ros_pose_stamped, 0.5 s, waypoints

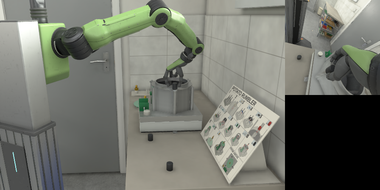R 470 -433 1017, 5 -2 -100, -1 100 -2, 41, tips 15 19 125, 23 75 126, 6 75 126, -10 40 66. Base. Camera -752 -857 1360, 86 42 -30, 44 -90 -2
pose: {position: {x: 0.4704, y: -0.4332, z: 1.0166}, orientation: {x: -0.003, y: 1.000, z: -0.010, w: 0.023}}
gripper: {position: 0.0410}
thumb: {thumb_x: 0.0154, thumb_y: 0.0188, thumb_z: 0.1246}
index: {index_x: 0.0233, index_y: 0.0749, index_z: 0.1257}
middle: {middle_x: 0.0058, middle_y: 0.0747, middle_z: 0.1256}
ring: {ring_x: -0.0099, ring_y: 0.0403, ring_z: 0.0657}
base: {forward: 0.0000, left: 0.0000, turn_left: 0.000}

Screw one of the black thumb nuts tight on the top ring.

pose: {position: {x: 0.4691, y: -0.4360, z: 1.0159}, orientation: {x: -0.209, y: 0.978, z: -0.001, w: 0.011}}
gripper: {position: 0.0312}
thumb: {thumb_x: 0.0154, thumb_y: 0.0237, thumb_z: 0.1246}
index: {index_x: 0.0233, index_y: 0.0689, index_z: 0.1257}
middle: {middle_x: 0.0068, middle_y: 0.0686, middle_z: 0.1256}
ring: {ring_x: -0.0099, ring_y: 0.0404, ring_z: 0.0654}
base: {forward: 0.0001, left: 0.0000, turn_left: 0.000}
